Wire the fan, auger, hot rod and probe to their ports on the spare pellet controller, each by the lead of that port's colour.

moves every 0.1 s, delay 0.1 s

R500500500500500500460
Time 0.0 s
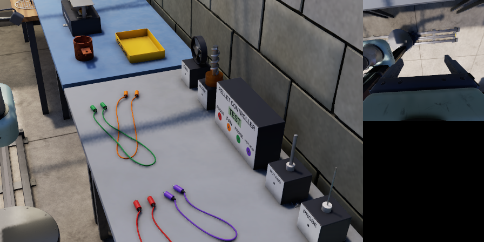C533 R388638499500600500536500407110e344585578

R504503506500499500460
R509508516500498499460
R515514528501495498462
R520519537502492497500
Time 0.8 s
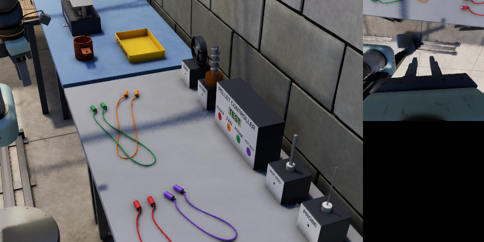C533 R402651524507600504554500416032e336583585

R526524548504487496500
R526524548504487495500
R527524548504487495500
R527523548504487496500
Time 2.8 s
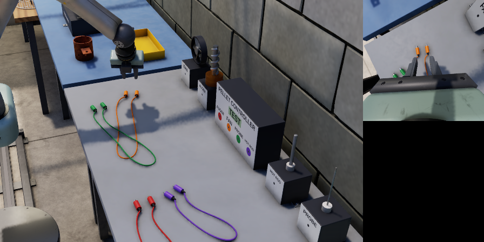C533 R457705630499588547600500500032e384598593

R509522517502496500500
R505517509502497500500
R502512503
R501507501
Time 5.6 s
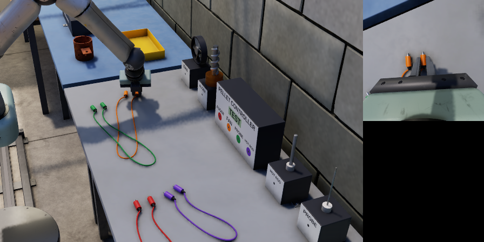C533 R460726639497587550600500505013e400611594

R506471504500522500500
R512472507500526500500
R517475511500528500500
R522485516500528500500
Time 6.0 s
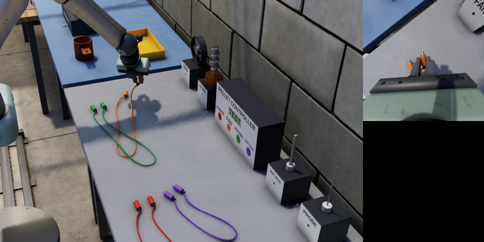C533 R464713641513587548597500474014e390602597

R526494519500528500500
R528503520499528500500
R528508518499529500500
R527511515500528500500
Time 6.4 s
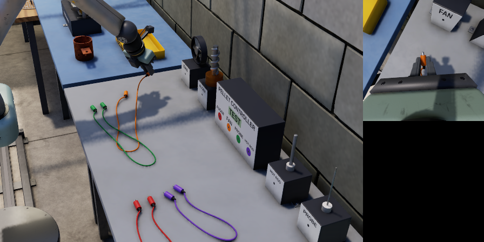C533 R474710648531587538577500436013e387602608

R526512512500526500500
R523512510500522499500
R519511508500518499500
R515509505500511500500
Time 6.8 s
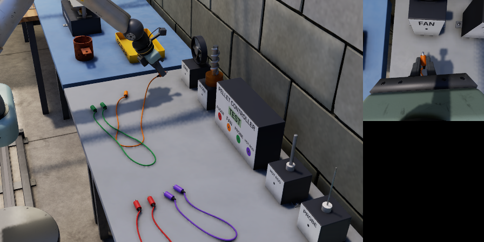C533 R486715655544587523547500412013e389610626

R512508505500505500500
R508506503500502500500
R504503501
hold
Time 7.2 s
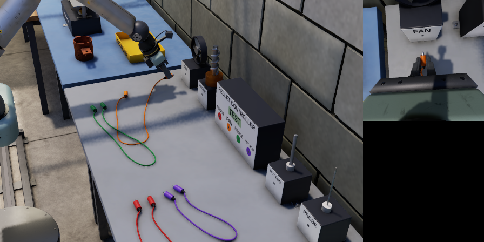C533 R491718657546587518537500407013e391616633

R501500500
hold
hold
hold
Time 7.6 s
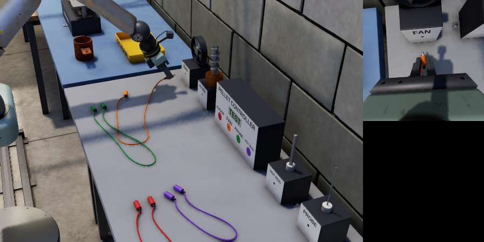C533 R492718657546587518537500407013e391616633

R505500501498501506500
R509499503496501512500e508522519
R510500504495500513500
R510499504495500511500
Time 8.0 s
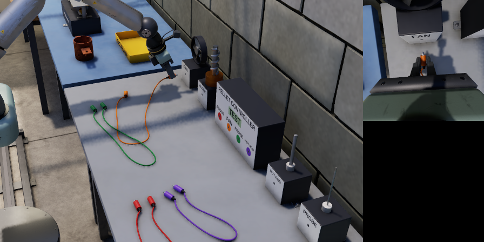C533 R494718658536592514536500407013e393621637

R512499503497500507500
R513500504
R512500503
R509500504
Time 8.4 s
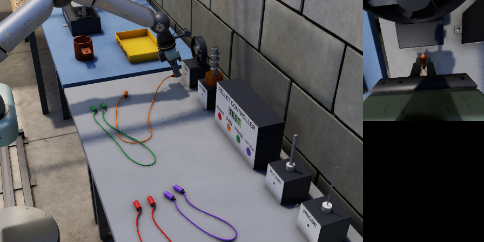C533 R499718659527596510536500407013e399630639

R507500503
R507500502
R508500503500500499500
R509500504501500498500
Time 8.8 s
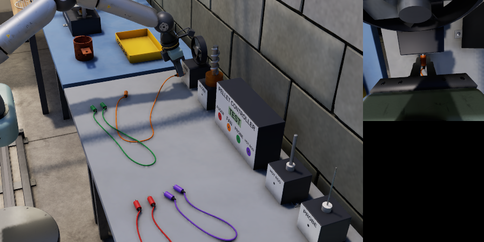C533 R502718660527596510536500407013e402633639

R510499503
R510499504501500497500
R510499504
hold
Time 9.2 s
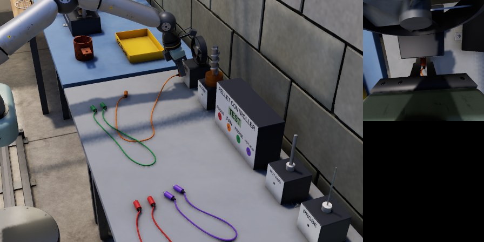C533 R504718661527596510536500407013e403635639

R506499502501500497500
hold
hold
R503500501501500498500
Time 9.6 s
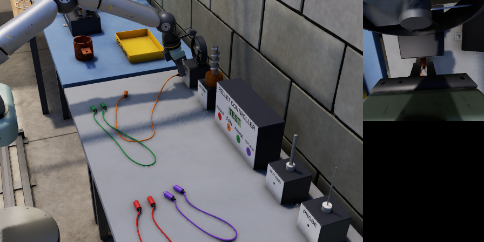C533 R504718661527596510536500407013e403635639

R500500500500500499500
R499500499
R499500499500500500500
hold
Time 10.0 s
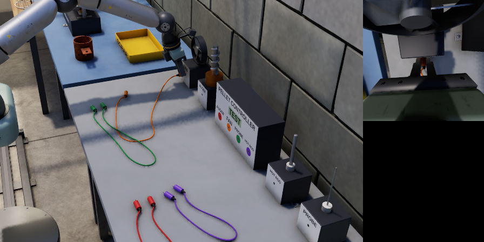C533 R504718661528595511536500407013e402634639

hold
R499500499500500501518
hold
hold
hold
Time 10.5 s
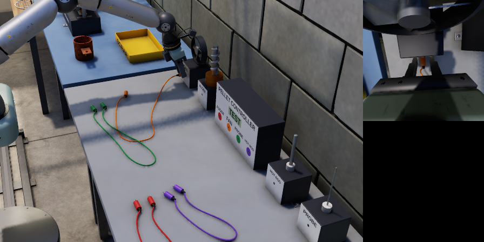C533 R503718661527596511536500407031e403634638

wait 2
R493490498500497499500
R485480495500492498500
R477475492501485498500
R472478488502478497500
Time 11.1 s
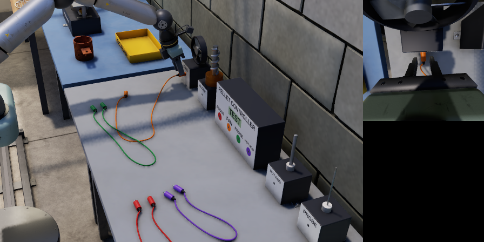C533 R500714660528595512541500409031e399628637

R466483485503473496500
R461488483503472496500e481463465
R459495482503471497500e484469464
R459499481504471498500e488476463
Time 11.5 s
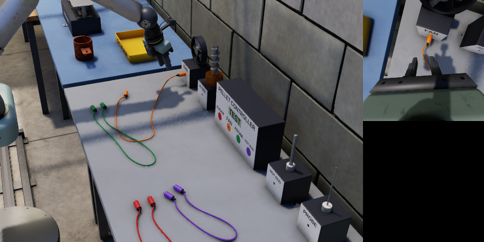C533 R486706653526593527572500431031e391610624

R460503481504471498500
R459506481504471498500
R460507481505472499500
R463509482505474500500
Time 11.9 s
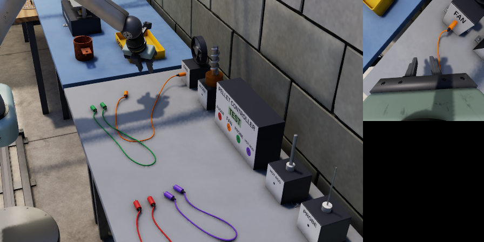C533 R467707645515590541595499468031e386601608

R468511485504478500500
R474511488503483500500
R483512491501489501500
R490512494500494501500
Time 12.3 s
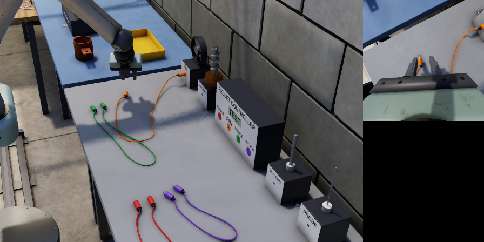C533 R453711638500587549600499502031e386600599

R495509498
R499505499
R500503499500500500500
hold
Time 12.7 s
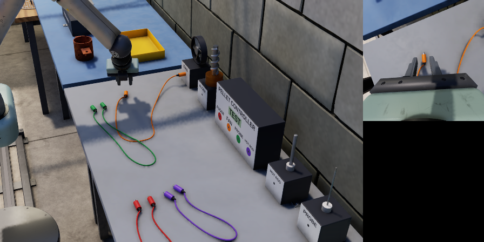C533 R450715636497587549600500507031e388601598

R500500500
hold
hold
hold
R500511502
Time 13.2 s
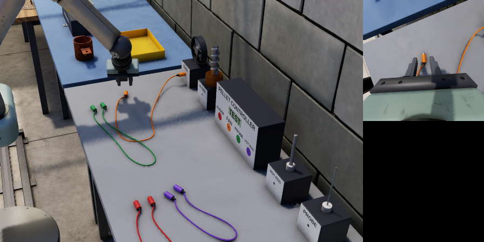C533 R450715636497587549600500507031e388601598

R500522504
R501525504
R500521504501500500500
R500515503e510508503
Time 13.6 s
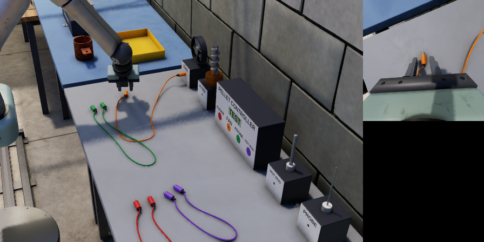C533 R450723638496587549600500507031e393604599

R500510501
R500505501
hold
hold
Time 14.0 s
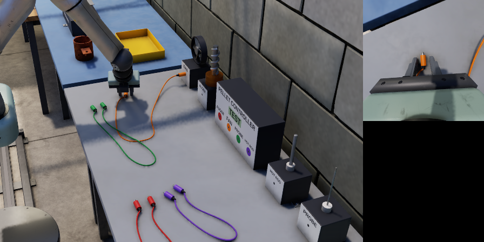C533 R450728638496586550600500507031e396607599

R500500500500500500468
hold
hold
hold
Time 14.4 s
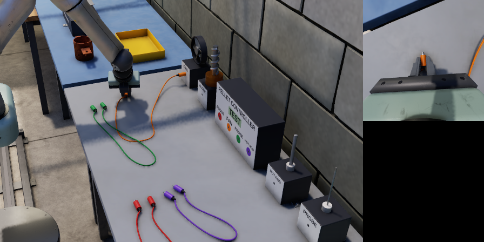C533 R450728638496586550600500507013e396607599

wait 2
R500488500500503500500
R502476499500507500500
R506469495500514500500
R512469491500521500500
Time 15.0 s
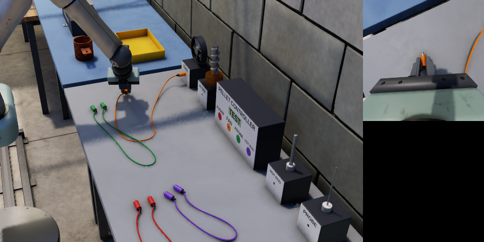C533 R450723638499586550600500502013e392604599

R519471485500525500500
R525475481500526500500
R529482477500527500500
R531488474500527500500
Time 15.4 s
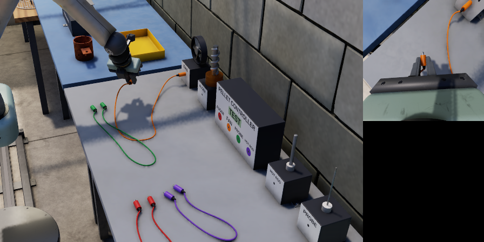C533 R458710632517586547594500466013e383597598

R533493473500527500500
R533497472499526500500
R532499472499526500500
R531500471500527500500
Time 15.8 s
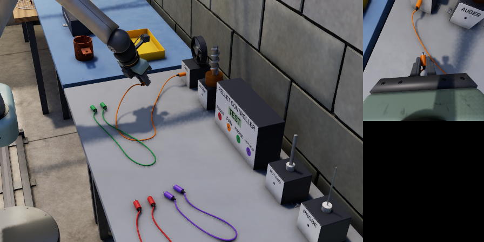C533 R473706620534587536573500431013e383598599

R530499473500525500500e510508514
R527500476500521500500e510510515
R522500480499514500500
R517500484499507500500
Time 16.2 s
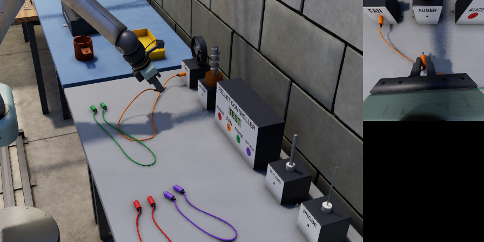C533 R486706609545587522542501409013e387601605

R510500492500503499500
R503500497
hold
hold
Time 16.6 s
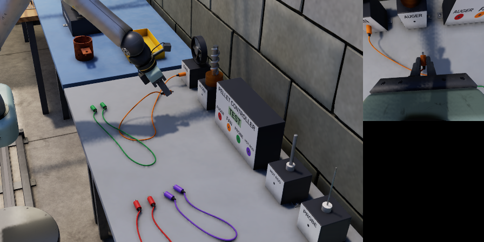C533 R491706604547587518536500407013e390604605

B500499500
B500492500
B500480500
R500500499 B500465500
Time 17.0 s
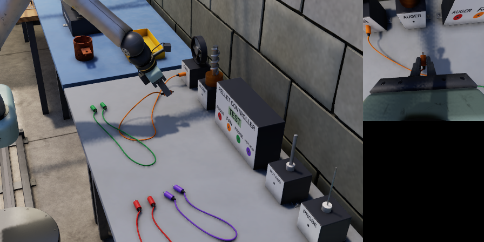C533 R492706602547587518536500407013e390604604

B500453500
B500446500
B500442500
B500443501
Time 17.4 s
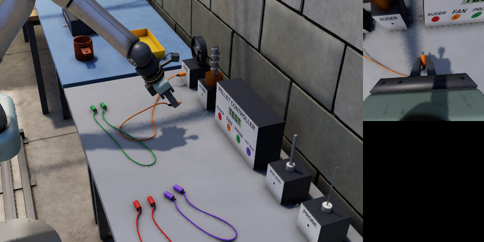C533 R499706582547587518536500407013e397603586

B500447501
B500455500
B500466500
B500480500
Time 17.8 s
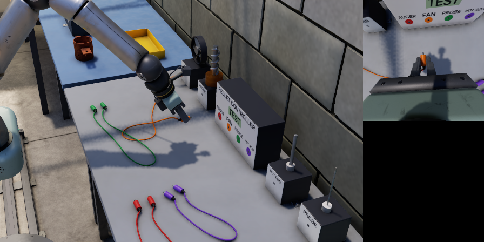C533 R507706561547587518536500407013e406603564

hold
hold
B500500500
hold
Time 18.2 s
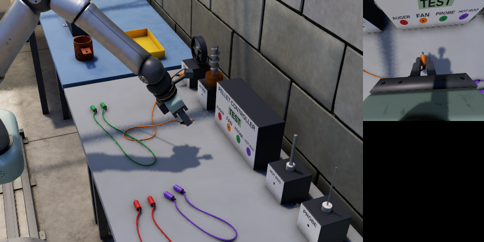C533 R508706559547587518536500407013e407603559

R506504501
R513509504
R522515507
R529518510
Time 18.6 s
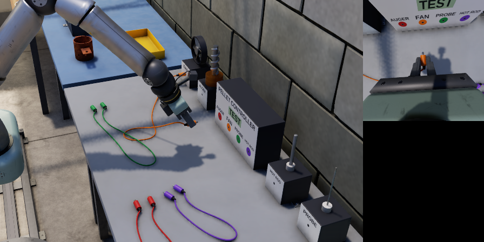C533 R512709560546587518536500407013e410606560

R529519511
R524516509
R518511506
R513508505
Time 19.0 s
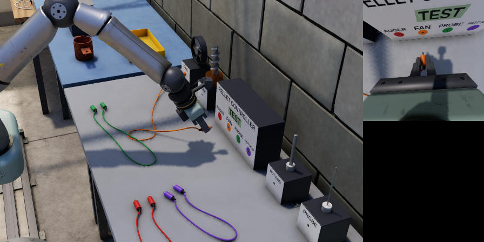C533 R524716564546587518536500407013e420616563

R508505503
R504503502
hold
hold
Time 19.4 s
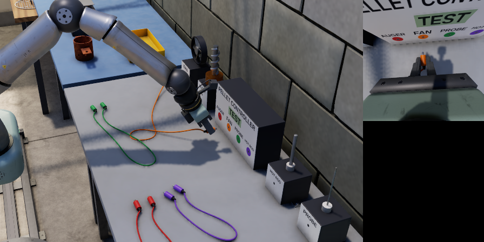C533 R527718565547587518536500407013e423620564

hold
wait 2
R508499501
R515499503
R518500505500500501500
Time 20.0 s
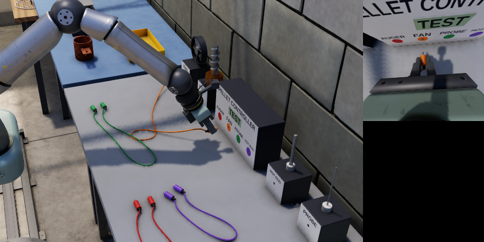C533 R529718566547587518536500407013e424621564

R517500505
R513500505
R510500504
R508500503
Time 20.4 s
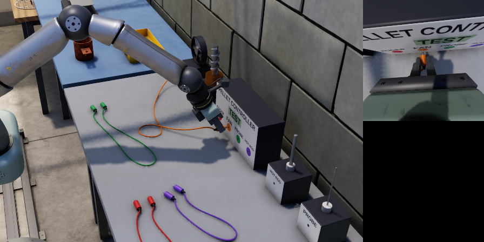C533 R536718568546587518536500407013e428627566

R507500502
R507499503500500499500
R509499504501500498500
R509499504501500497500
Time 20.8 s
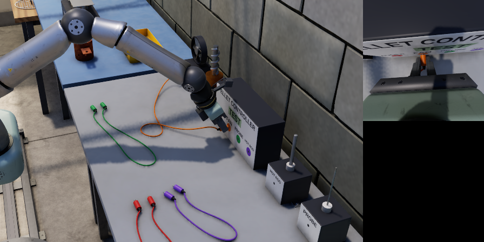C533 R538718568546587518536500407013e430630566

R508498503
R507498503
hold
hold
R503499502500500498500
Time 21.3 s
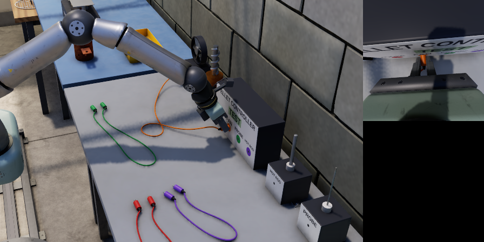C533 R539719569546587518536500407013e430630566

R500499500500500499500
R499499500500500500500
hold
hold
R499500500500500500518
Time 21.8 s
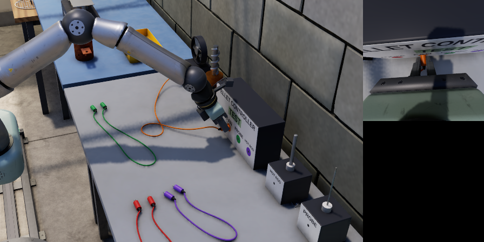C533 R539719569546587518536500407013e430630566

hold
hold
hold
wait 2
R494489497500498500500e495491500
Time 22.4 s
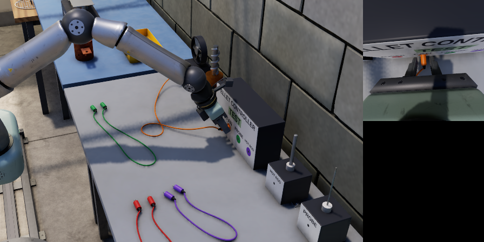C533 R539719569546587518536500407031e430630566

R486479493500494500500e489481494
R478473485500486500500
R472474475500479500500
R468479464500475500500
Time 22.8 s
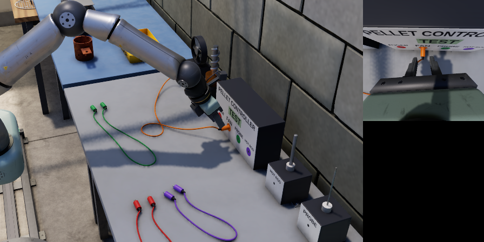C533 R532710564543587524550500413031e426622562

R467487458500472501500
R468495454500472501500
R468498452501472500500e498498463
R468501452501472500500
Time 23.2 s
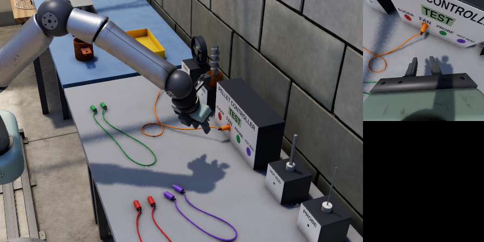C533 R517704545530587539580499441031e421614544

R469503451500472501500
R469503450500472501500
R469502451500472500500
R469502450500473500500
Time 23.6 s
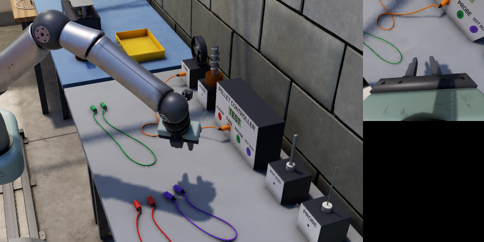C533 R503705523510587549598500480031e422616529

R470503451500473500500
R471506452500474500500
R472508455500476501500
R477512463500480501500
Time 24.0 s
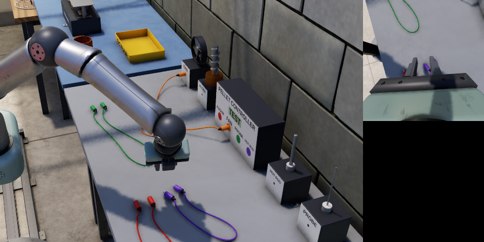C533 R490707501490587549598500520031e422622516

R483515473500484500500
R489515483500490500500
R495514491500496500500e505509498
R499510497500498500500
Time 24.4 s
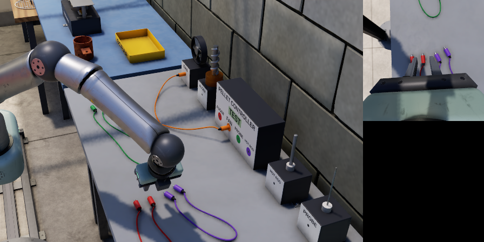C533 R484713491480587546592500540031e424628509

R500505500
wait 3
R500500500
hold
hold
R499512502
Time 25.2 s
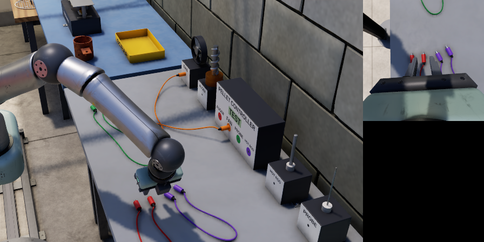C533 R483715490480587546591500541031e425630509

R498523503
R498525504500501500500
R498521503
R499516502
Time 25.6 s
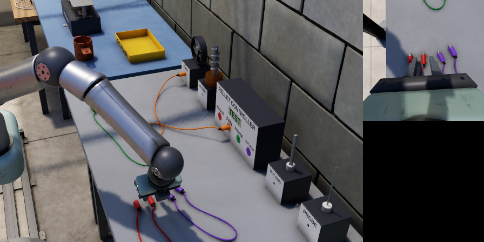C533 R483723491480586546592500540031e426632509

R500510501
R500504501
hold
hold
